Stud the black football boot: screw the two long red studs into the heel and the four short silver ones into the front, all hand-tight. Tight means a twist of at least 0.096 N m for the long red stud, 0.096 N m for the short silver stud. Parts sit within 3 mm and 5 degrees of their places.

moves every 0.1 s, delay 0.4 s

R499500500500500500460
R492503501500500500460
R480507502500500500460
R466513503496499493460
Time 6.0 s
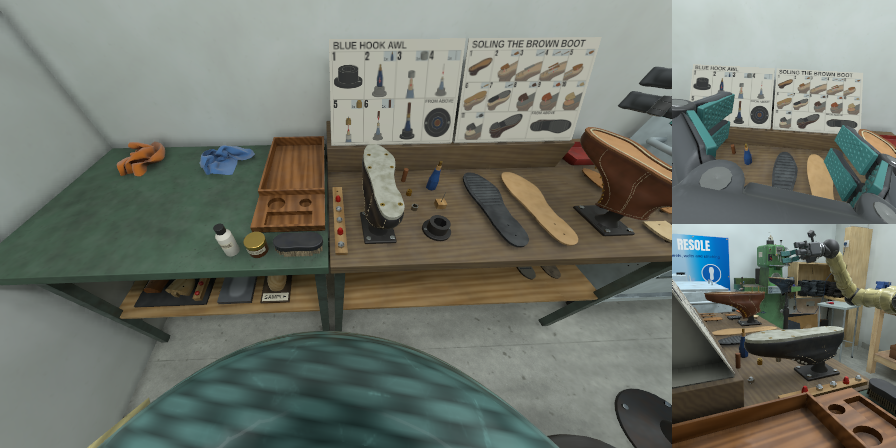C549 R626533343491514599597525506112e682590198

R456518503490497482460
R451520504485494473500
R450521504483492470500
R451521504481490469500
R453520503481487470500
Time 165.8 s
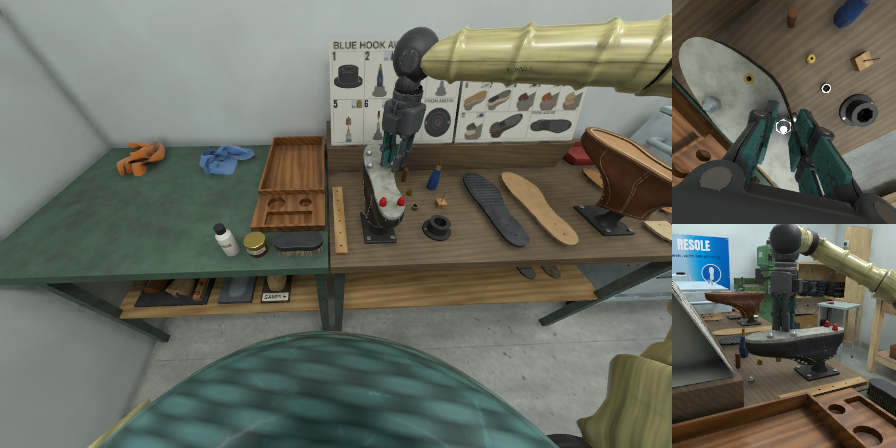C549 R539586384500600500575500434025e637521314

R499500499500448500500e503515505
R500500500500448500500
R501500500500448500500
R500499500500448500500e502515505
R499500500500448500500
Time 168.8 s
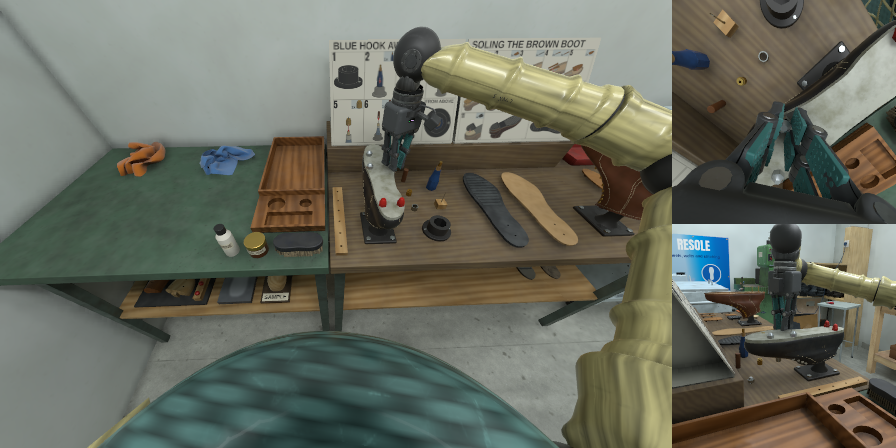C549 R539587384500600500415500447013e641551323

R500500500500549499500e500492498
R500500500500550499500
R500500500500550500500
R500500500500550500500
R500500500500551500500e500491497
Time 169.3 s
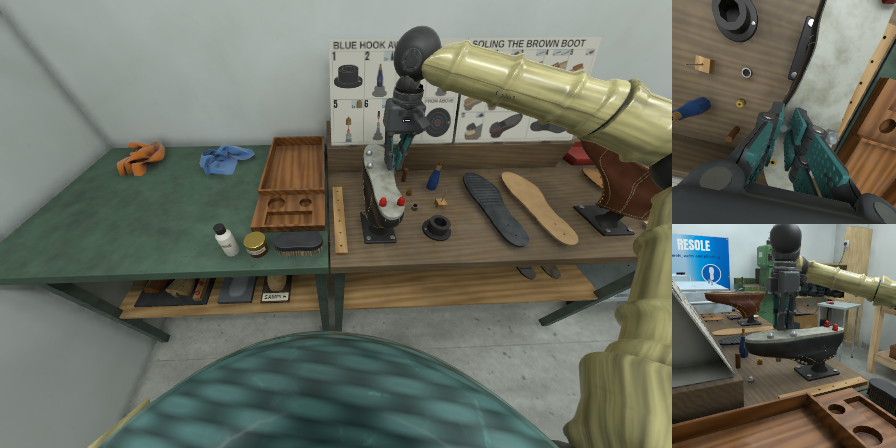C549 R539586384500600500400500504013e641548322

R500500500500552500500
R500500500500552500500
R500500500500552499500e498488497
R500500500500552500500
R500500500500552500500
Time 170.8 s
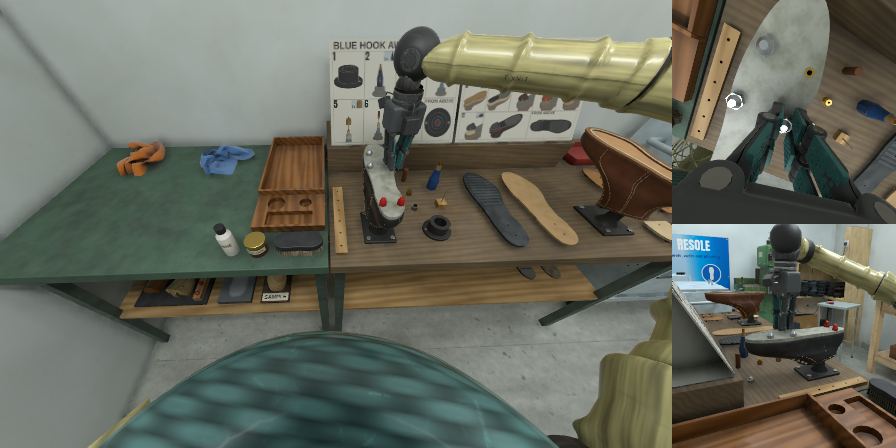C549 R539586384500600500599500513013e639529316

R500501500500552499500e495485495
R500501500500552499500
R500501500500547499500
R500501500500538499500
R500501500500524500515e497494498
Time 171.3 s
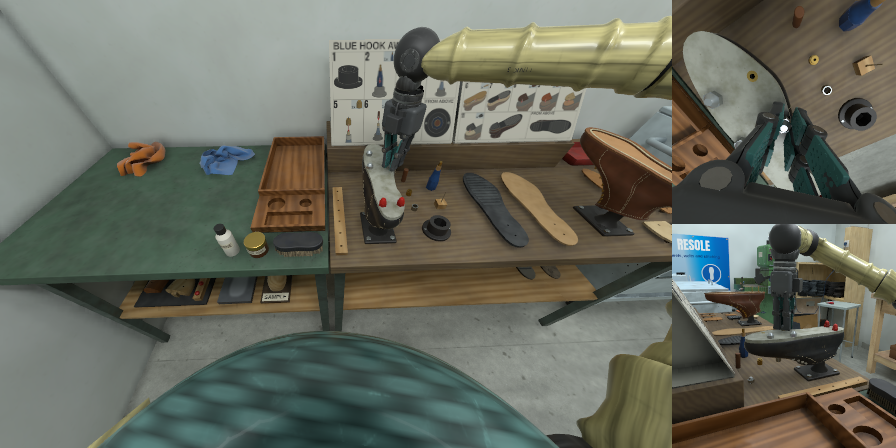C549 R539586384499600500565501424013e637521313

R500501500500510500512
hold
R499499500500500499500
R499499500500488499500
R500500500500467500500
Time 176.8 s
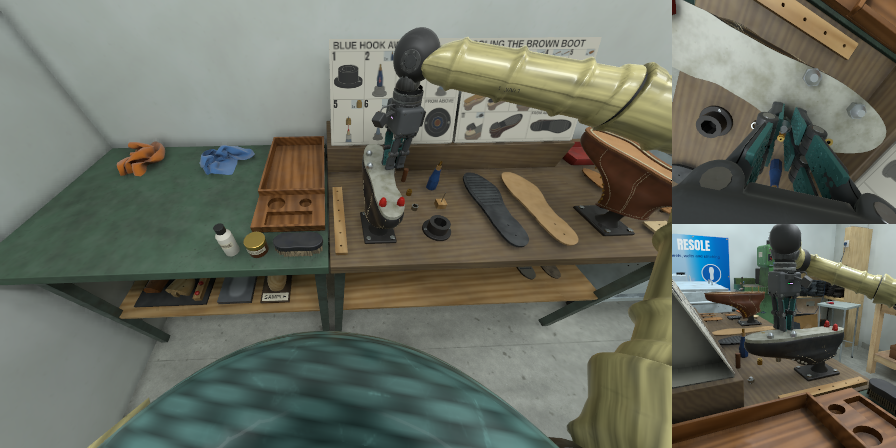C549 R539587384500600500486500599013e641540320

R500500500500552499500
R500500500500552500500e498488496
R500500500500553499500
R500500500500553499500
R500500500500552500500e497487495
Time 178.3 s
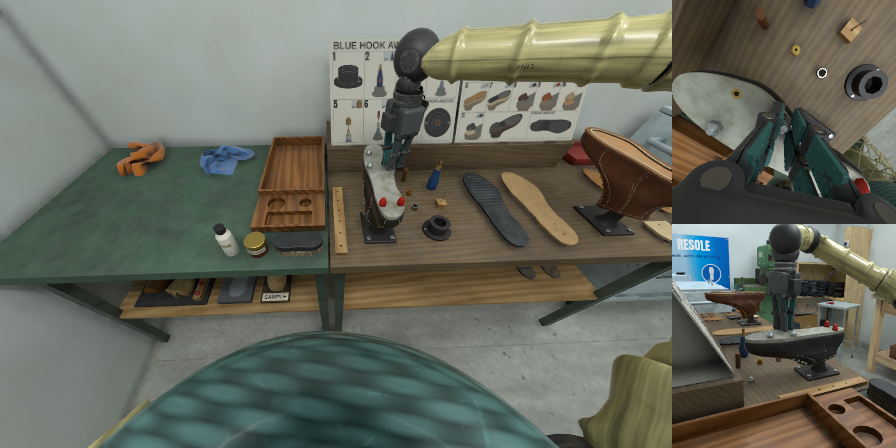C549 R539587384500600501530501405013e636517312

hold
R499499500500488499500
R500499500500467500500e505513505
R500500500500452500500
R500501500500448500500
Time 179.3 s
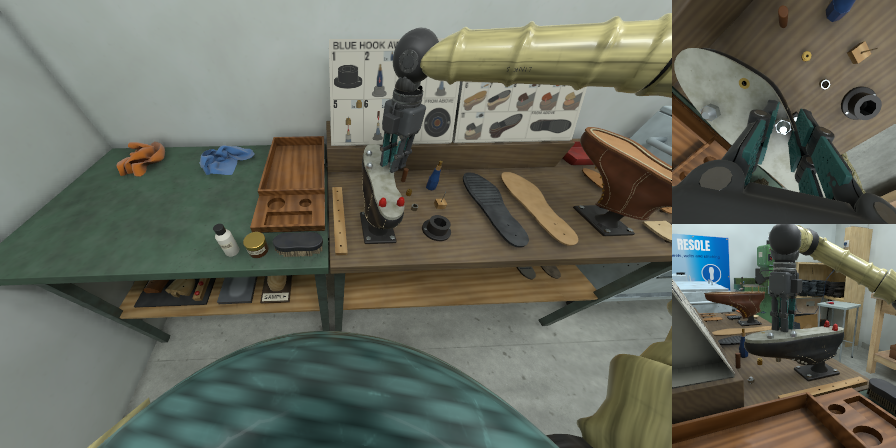C549 R539587384500600500568500427025e637520313

R500500500499448500500
R500500500499448500500e503516506
R499500500500448501500
R500501500500448500500
R500500500500447500500
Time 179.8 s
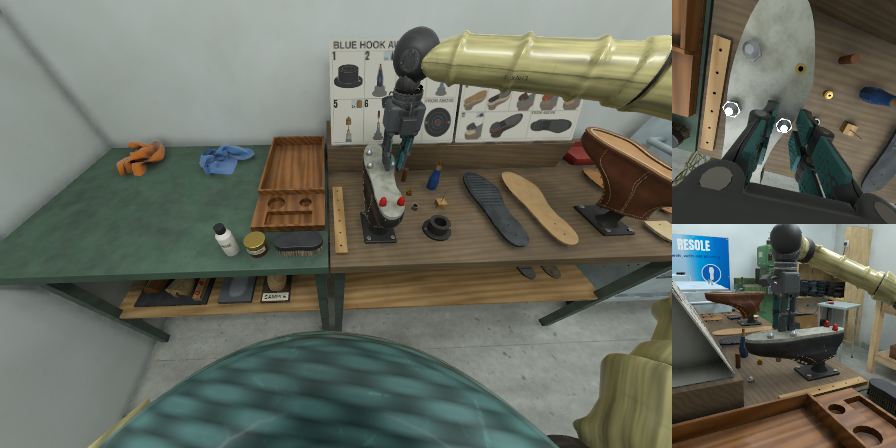C549 R539586384500600500598500517025e639528316

R499500500500447500500e502513504
R499500500500448500500
R499500500500448500500e501514505
R499499500500448500500
R500500500499448500500
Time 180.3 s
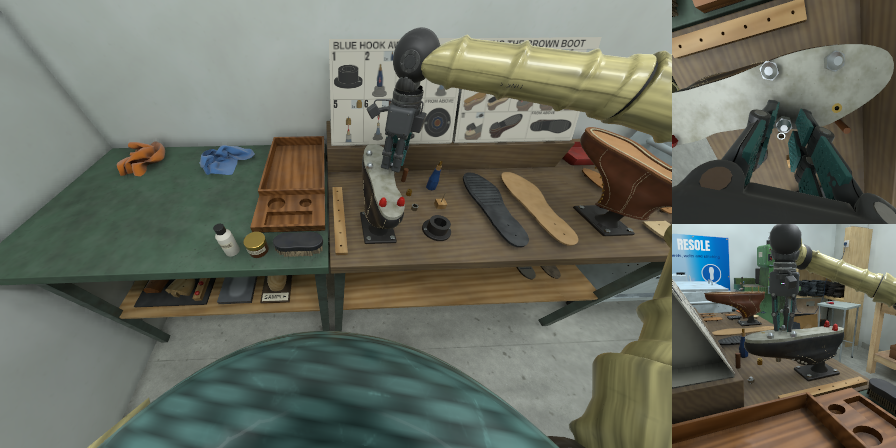C549 R539587384500600500538500592025e641536318

R500500500500448500500e500512504
R499500500500448500500
R500501500500449500500
R499500500500450500500e499510504
R499500499500450500500
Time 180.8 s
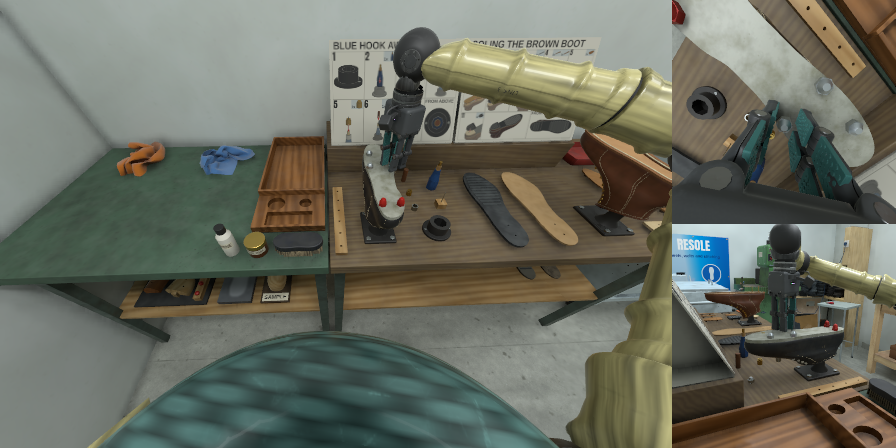C549 R539587384500600500443500582025e641542321

R500500500500450500500
R500500500500452500500e500511503
R500500500500460500500
R500500500500470500500
R499500500500484500500
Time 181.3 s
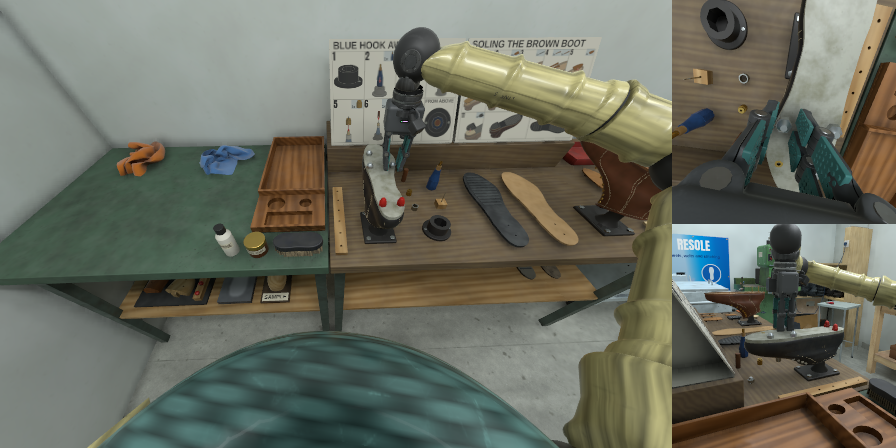C549 R539587384500600500400500500025e641548322

hold
hold
R500499499500500499475
R500499499
hold
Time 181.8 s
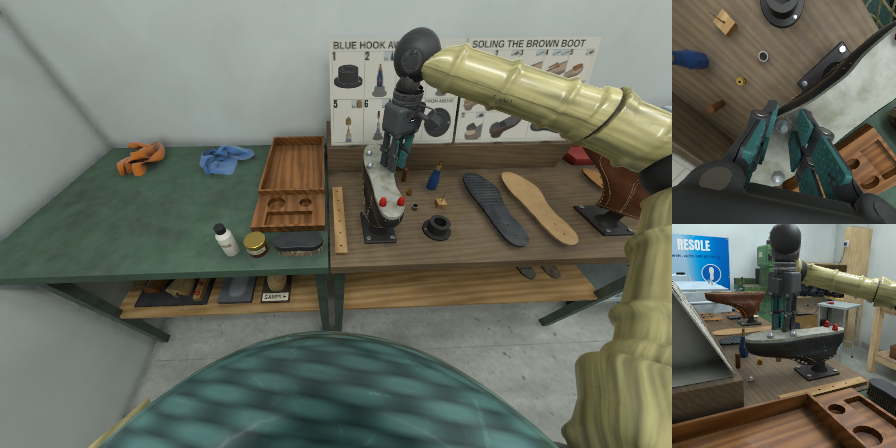C549 R539587384500600500415500447025e641552323

hold
R500500500
hold
hold
R500500500500521500500
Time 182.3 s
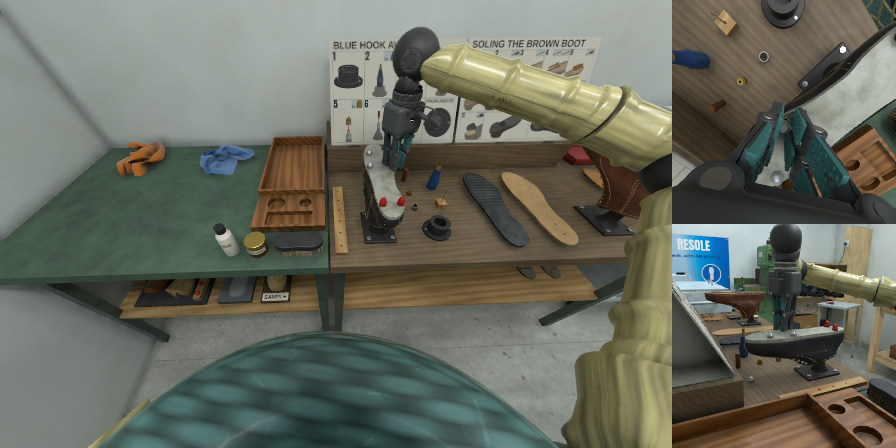C549 R539587384500600500415500447013e641552323

R500500500500543500500e501495498
R500500500500550500500
R500500500500550500500
R500500500500550500500e500490497
R500500500500550500500
R500500500500550500500e500491497
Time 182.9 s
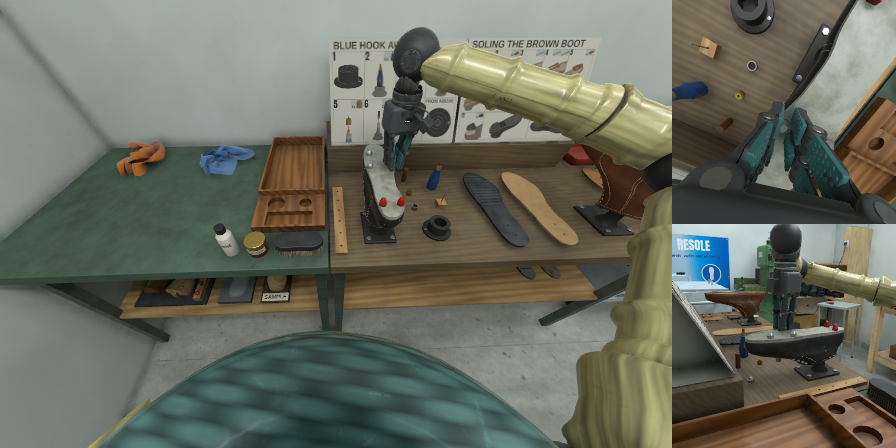C549 R539587384500600500401500485013e641550323

R500500500500551500500
R500500500500552500500e499490497
R500500500500552499500
R500500500500552499500
R500500500500552499500e499489497
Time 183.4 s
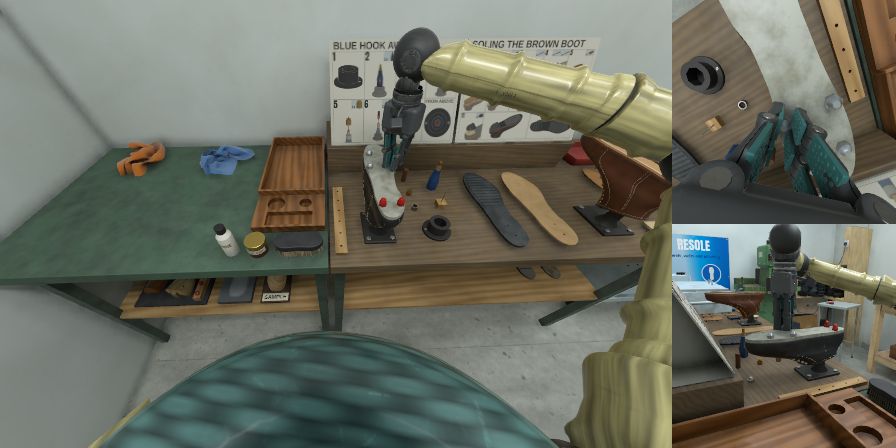C549 R539587384500600500431500573013e641545321

R500500500500552499500
R500500500500552499500
R500500500500552499500e498488496
R500500500500552499500
R500500500500552499500
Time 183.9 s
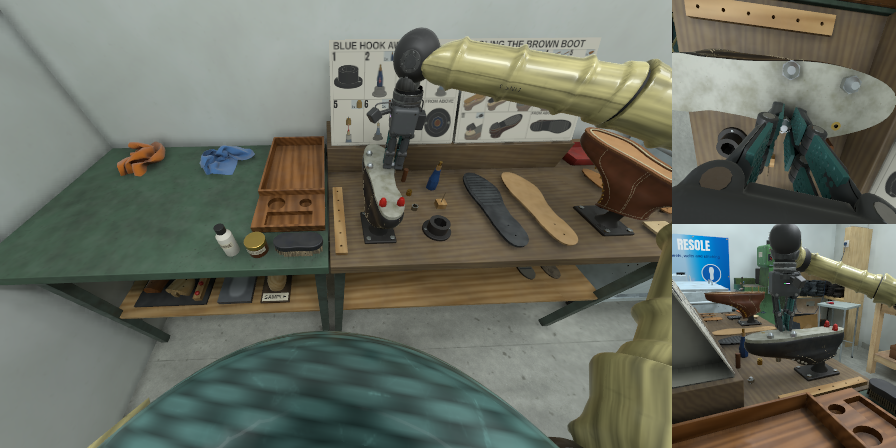C549 R539587384500600500523500597013e641539319

R500500500500552499500e498487496
R500500500500552499500
R500500500500552499500
R500500500500552499500e497486495
R500500500500552499500
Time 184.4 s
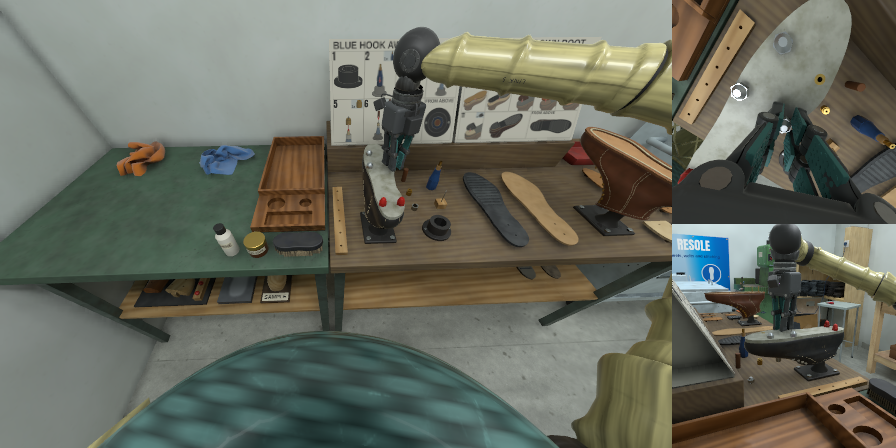C549 R539587384500600500594500533013e640531317

R500500500500552499500
R500500500500553499500e495484495
R500500500500553499500
R500500500500547500500
R500501500500537500500
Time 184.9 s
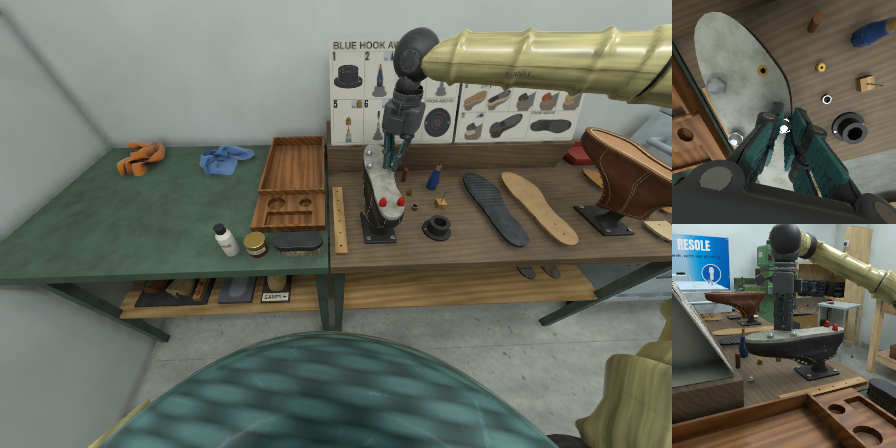C549 R539587384500600500579500439013e638524315

R500501500499524499515
R500500500499511500512
hold
hold
R499500500500488499500e502507503
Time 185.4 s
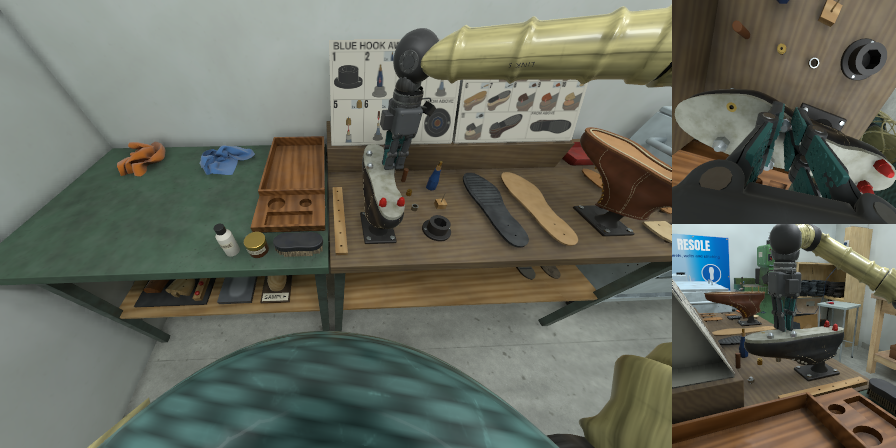C549 R539587384500600500507500400013e635515312

R499500500500467500500
R500500500500452500500
R501500500500448500500
R499500500500448500500e507518506
R499500500500448501500
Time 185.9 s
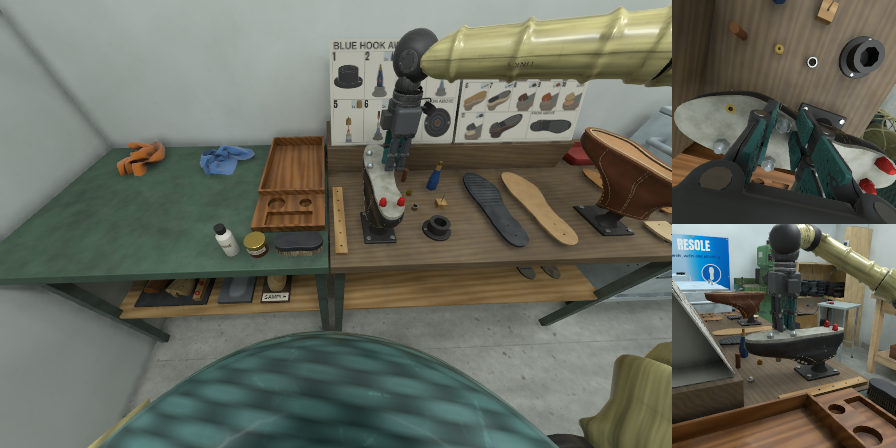C549 R539587384500600500516500401025e635515312

R500500500500448501500
R500500499500448500500
R499500500500448500500e503516506
R499500501500448500500
R500501500500448500500
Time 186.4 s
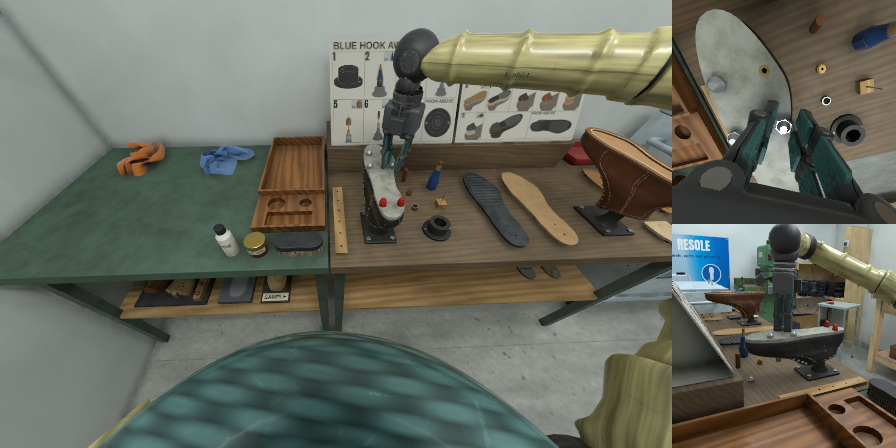C549 R539587384500600500591500459025e638524315

R500500499500448500500e503515504
R499499499500448500500
R499500500500448500500
R500500500500448500500e502515505
R500500500500448500500
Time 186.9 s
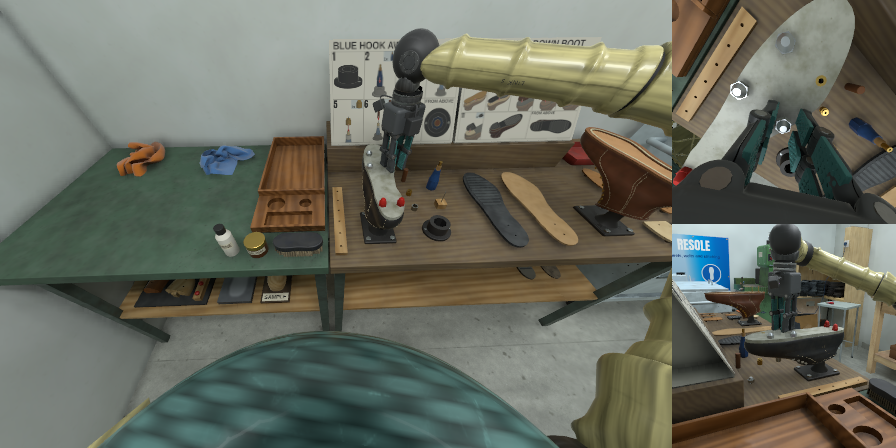C549 R539587384500600500589500546025e640532317

R500501500499448500500
R499500500499448500500
R498499500500448500500e500511504
R500500500500448500500
R500501500500449500500
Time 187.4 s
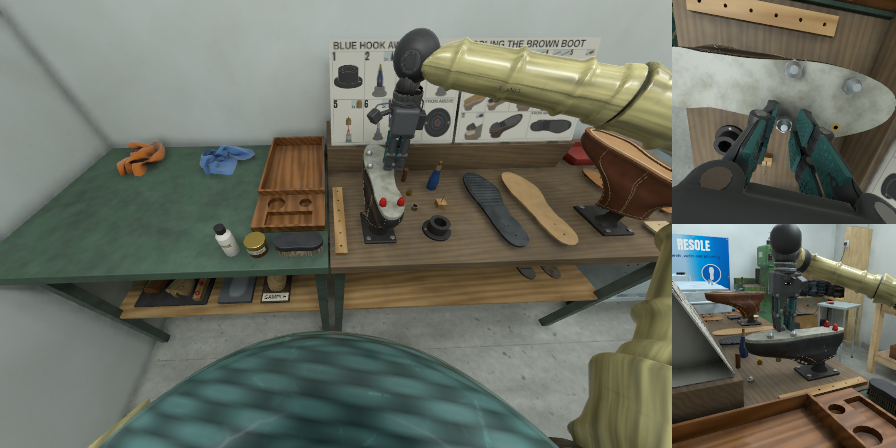C549 R539587384500600501510499600025e641540320

R499500500500450500500e500512504
R499499500500451500500
R500500500500451500500
R500500500500450500500e500510503
R499500499500451500500
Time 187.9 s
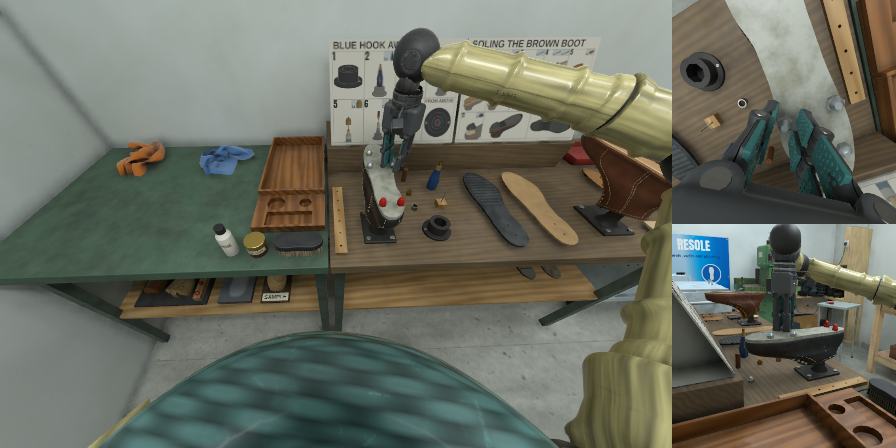C549 R539587384500600500417500555025e641545321

R499500500500459500500
R500500500500469500500
R500500500500483500500
hold
R499500500500499499500
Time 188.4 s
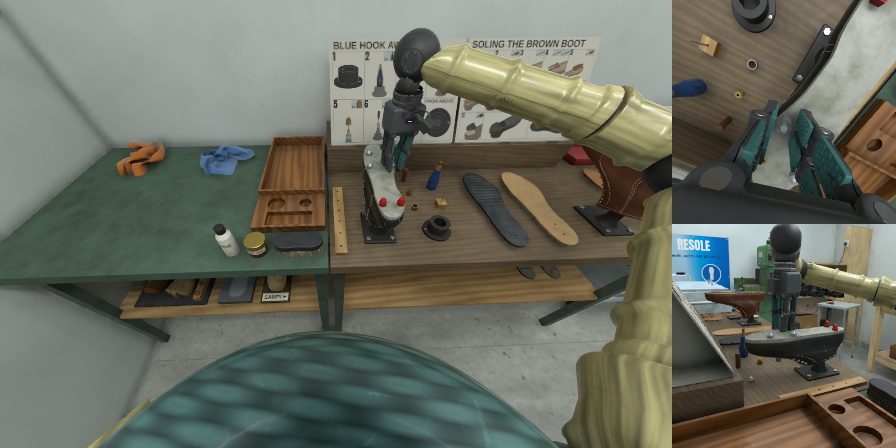C549 R539587384500600500406500466025e641551323

R499500500500500499475
hold
hold
hold
hold
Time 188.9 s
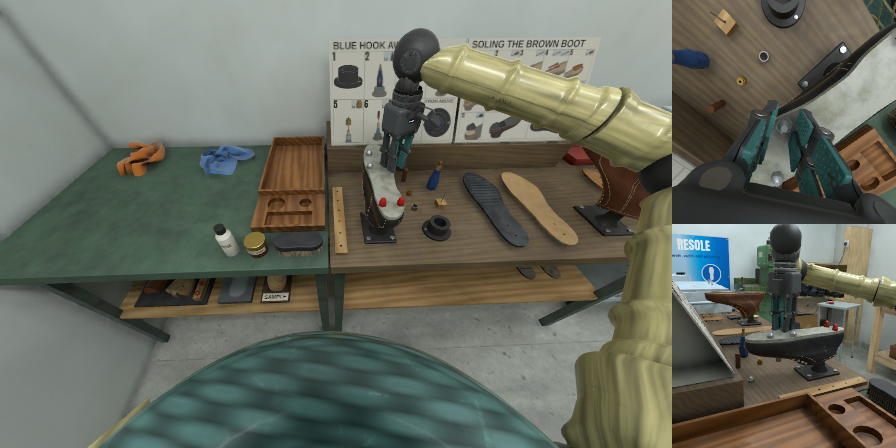C549 R539587384500600500416500446024e641552323

R500499500
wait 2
R500499500500522500500e500500500
R500499500500544500500
R500499500500551500500
R500499500500552500500e501492497
R500499500500552500500
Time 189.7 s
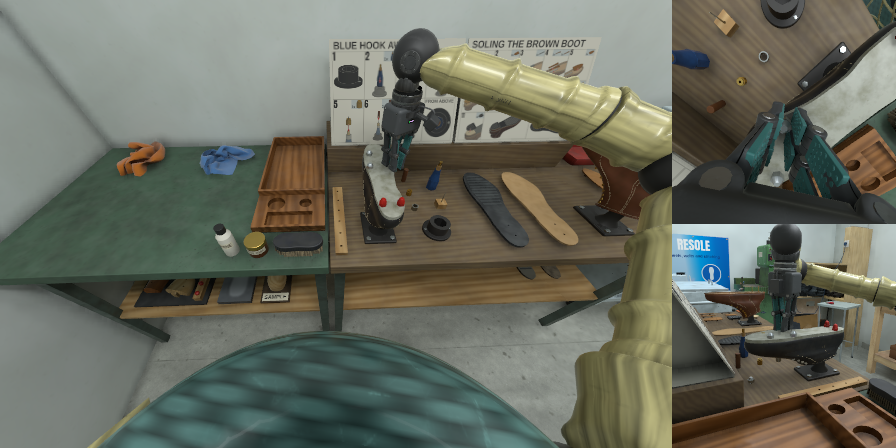C549 R539587384500600500415500447013e641552323

R500499500500552500500
R500500500501552500500
R500500500500552500500e500491497
R500500500500552500500
R500500500500552499500
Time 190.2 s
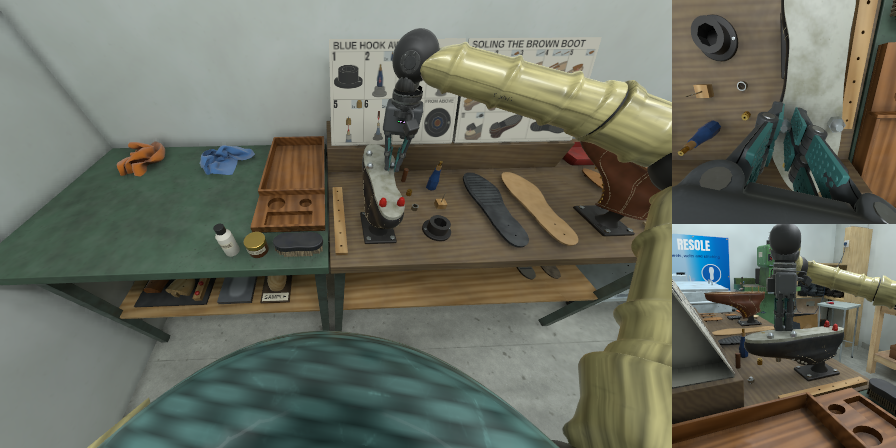C549 R539587384500600500406500535013e641548322

R500500500500552499500e499490497
R500500500500552500500
R500500500500552500500
R500500500500552499500
R500500500500551499500e498489497
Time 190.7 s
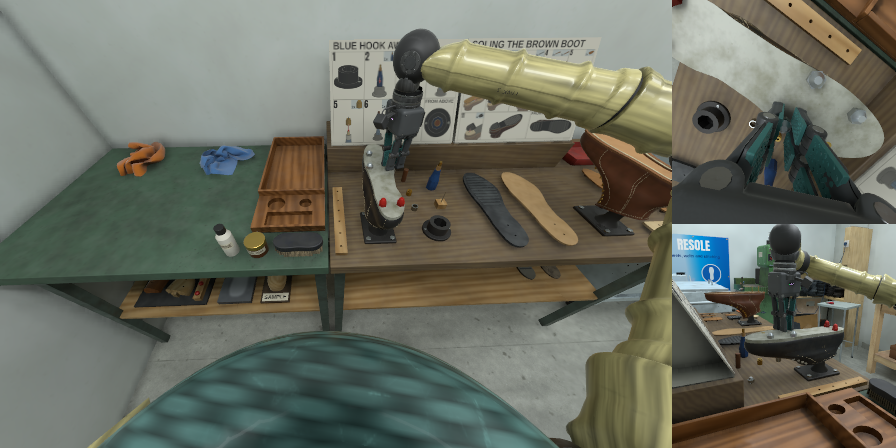C549 R539587384500600500479500598013e641541320

R500500500500552499500
R500500500500552499500
R500500500500552499500e497486496
R500500500500552499500
R500500500500552499500
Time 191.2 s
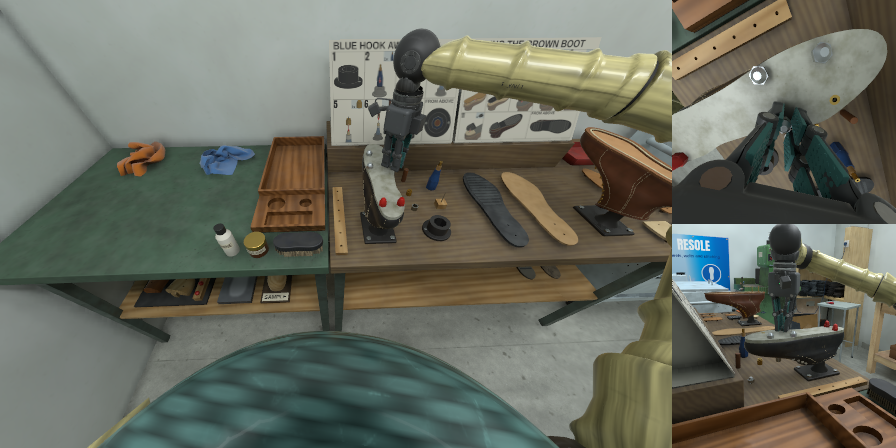C549 R539587384499600500570500572013e641535318

R500500500500552499500e496486496
R500500500500550499500
R500500500499539500500
R500500500500526500500
R500500500500514499500
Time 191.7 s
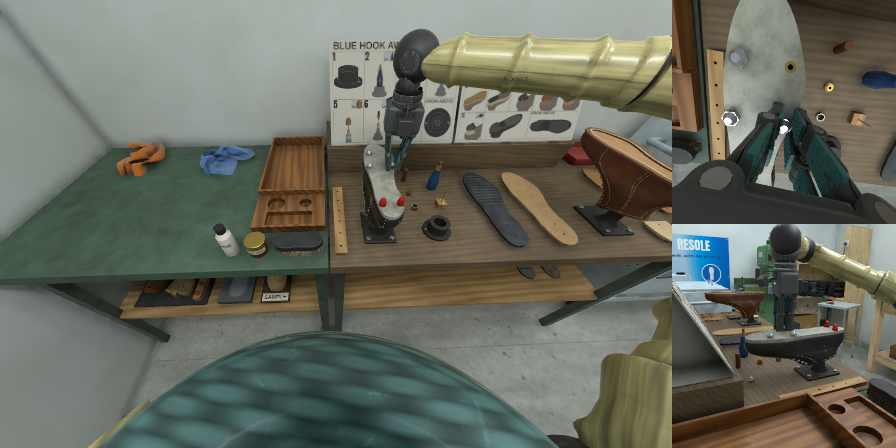C549 R539587384500600500598500480013e639527316

hold
hold
R500500500500501500514
R500500500500501500511
hold
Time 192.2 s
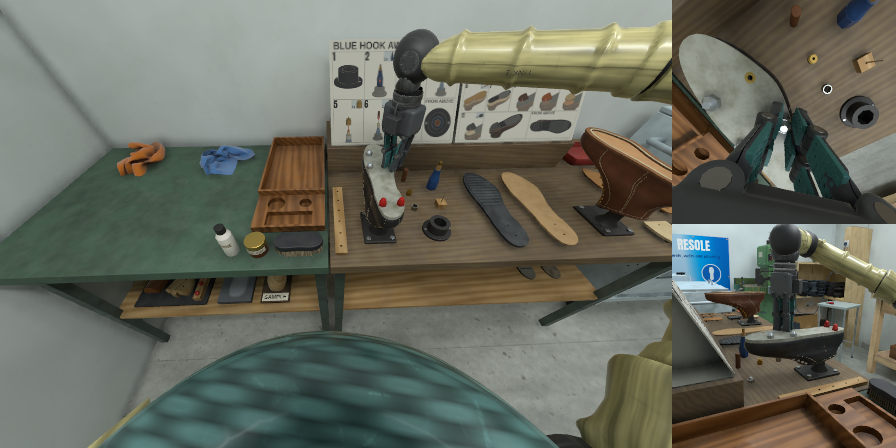C549 R539587384500600500569500428014e637522314

hold
hold
hold
R501488502500493503500
R502478505500485506500
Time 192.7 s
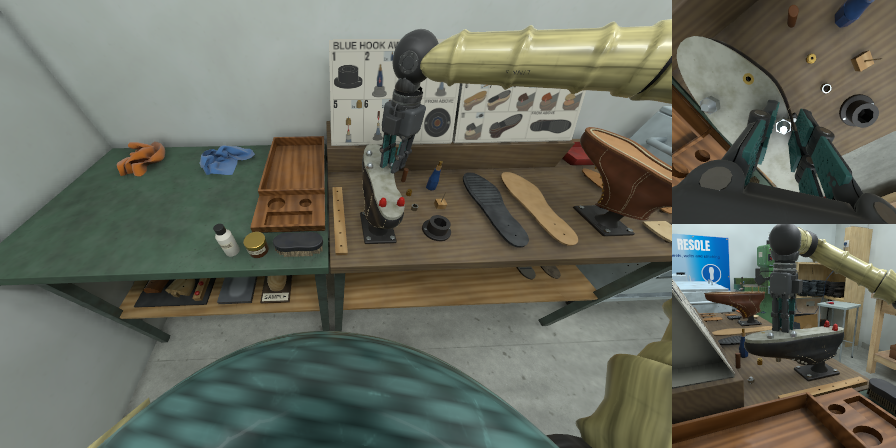C549 R539587384500600500568500427025e637522314

R508483515501475510504e513519499
R514494527502466513500e516533503
R518500533503462514497e515536504
R517500532506461515500e514537504
R516499530508461516500
R515503528510462516500
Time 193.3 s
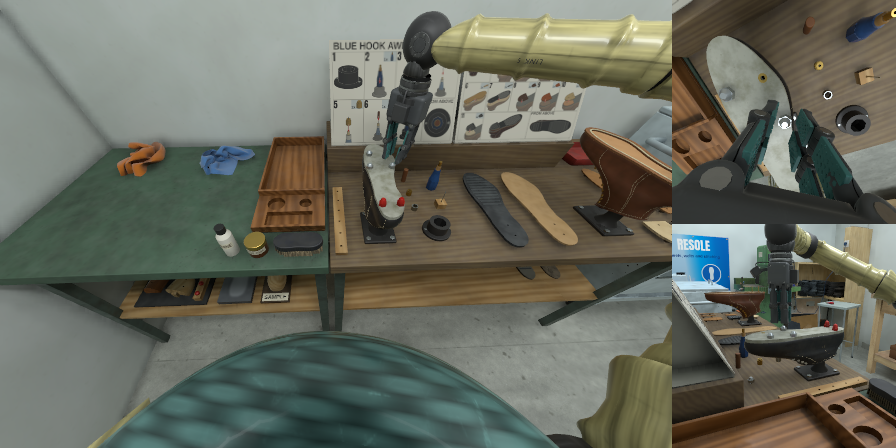C548 R541581388492600500582507444029e641525313

R515507528512463517500
R514511526515464517500
R511518522517465517500
R507525516519465518500
R502531509522465519500
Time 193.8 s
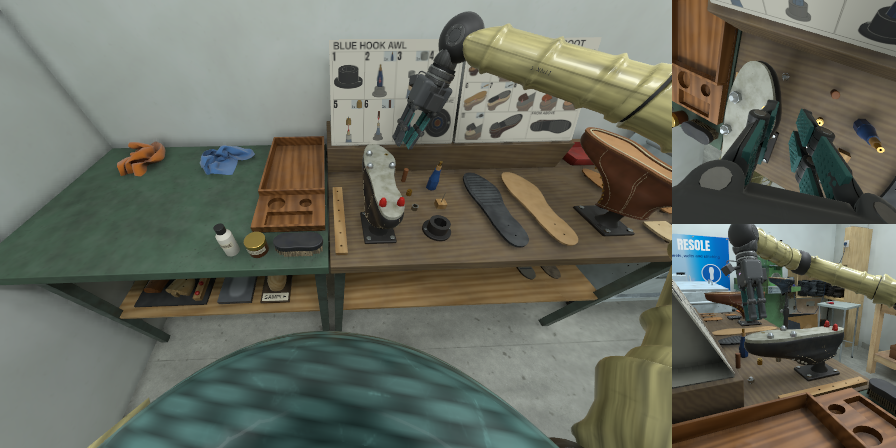C549 R550581404466594495593534515026e647544316

R496535503524466519500
R487535499526467519500
R477535497528468520500e501555497
R471533495526474518500
R467529495519483513500
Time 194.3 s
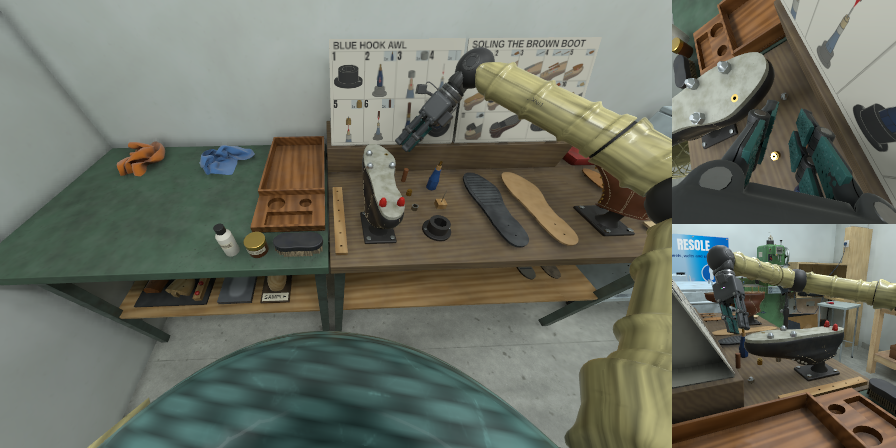C549 R555592414441580492545542579026e651566317

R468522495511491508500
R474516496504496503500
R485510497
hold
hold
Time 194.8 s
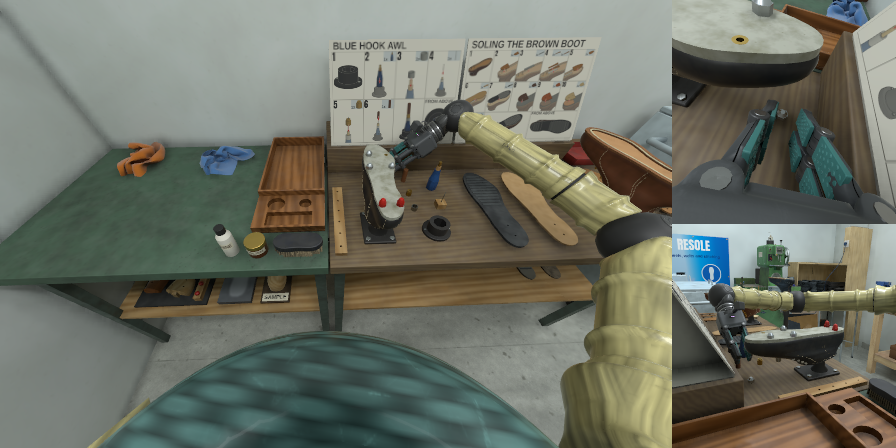C549 R543611413422562489489504599026e650592317

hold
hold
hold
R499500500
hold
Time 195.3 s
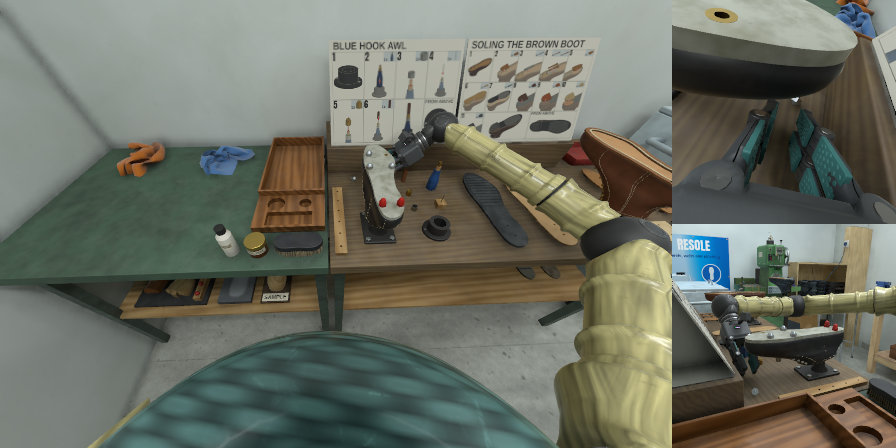C549 R536615412421560489486500599026e648595319

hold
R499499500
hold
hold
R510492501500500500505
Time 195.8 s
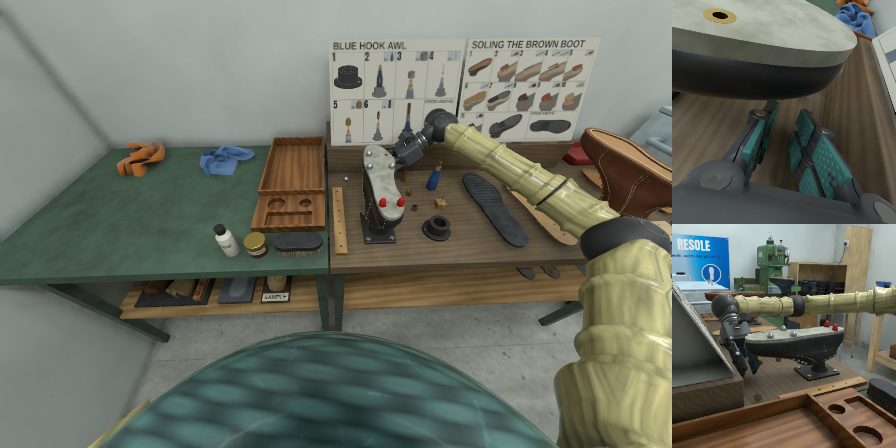C549 R536615412421560489486500599026e648595319

R520484502
R528475504
R531469505499502499497
R529464504491509493500
R523462503481516487500
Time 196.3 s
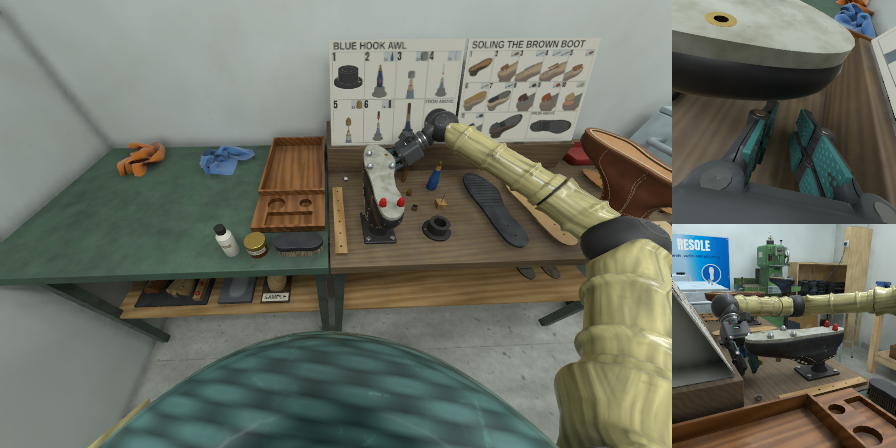C549 R537614412421560488486501599030e648594318

R514462502475523483500
R507464501473529481500e494452506
R497467500474532480500e489452508
R488471500475534479500e484453510
R480478499477536479500
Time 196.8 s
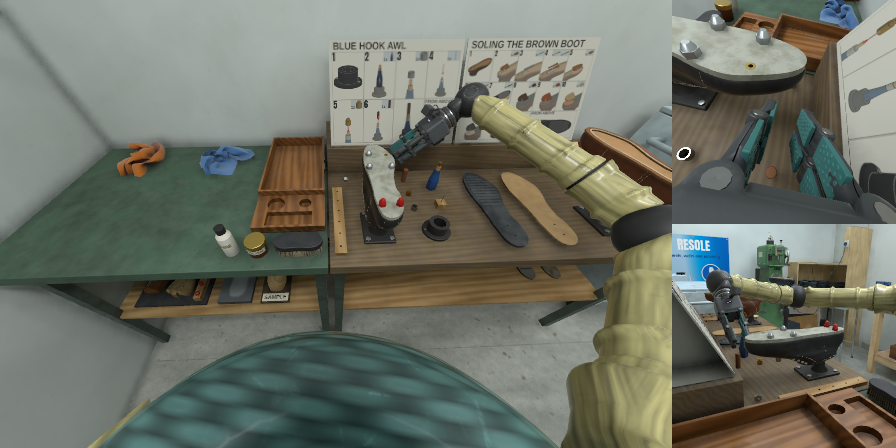C549 R553597414425566490500515599028e652581316

R474487498480537480500
R472494499482538481500
R471499499484539481500
R470502499487540481500
R470503498490542481500e466464512
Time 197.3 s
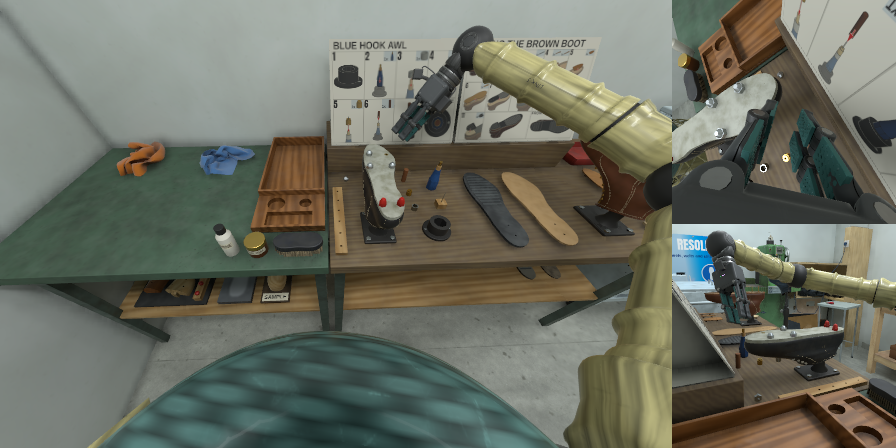C549 R551581415446583492558545568028e645555320

R471504499492543481500e462466512
R471504499495543482500e459465511
R470504499498543482500e455465510
R469505498500544482500
R469508498503545482500
